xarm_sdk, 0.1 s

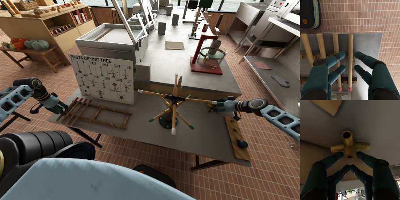R 653 -225 832, 45 53 -72, -76 65 0, 27, tips 19 -22 131, 19 22 131, -19 6 131, -19 -6 131. L 234 683 828, 0 0 -100, -15 99 0, 21, tips 19 18 131, 19 -19 131, -19 -18 131, -19 19 131. Base. Camera 123 30 1368, 58 23 -78, 37 -93 0
right.set_servo_cartesian([653.3, -224.6, 832.2, 180.0, 43.8, -130.3])
right.set_gripper_position(209)
right.move_thumb(18.6, -21.8, 130.9)
right.move_index(18.6, 21.8, 130.9)
right.move_middle(-18.6, 6.1, 131.4)
right.move_ring(-18.6, -5.8, 131.2)
left.set_servo_cartesian([234.4, 683.3, 827.9, 179.9, 0.1, -171.6])
left.set_gripper_position(159)
left.move_thumb(18.9, 18.5, 131.0)
left.move_index(18.6, -18.6, 131.1)
left.move_middle(-18.6, -18.4, 130.7)
left.move_ring(-18.6, 18.6, 131.1)
base.move(0.0, 0.0, 0.0)

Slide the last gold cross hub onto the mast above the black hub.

right.set_servo_cartesian([652.9, -224.0, 854.0, 180.0, 43.8, -130.3])
right.set_gripper_position(79)
right.move_thumb(18.6, -6.1, 124.9)
right.move_index(18.6, -2.9, 120.9)
right.move_middle(-18.6, -17.7, 116.5)
right.move_ring(-18.6, 17.7, 116.6)
left.set_servo_cartesian([234.6, 683.3, 827.9, 179.9, 0.1, -171.6])
left.set_gripper_position(158)
left.move_index(18.6, -18.3, 131.0)
left.move_middle(-18.6, -18.3, 130.7)
left.move_ring(-18.6, 18.9, 131.1)
base.move(0.0, -0.1, 0.0)
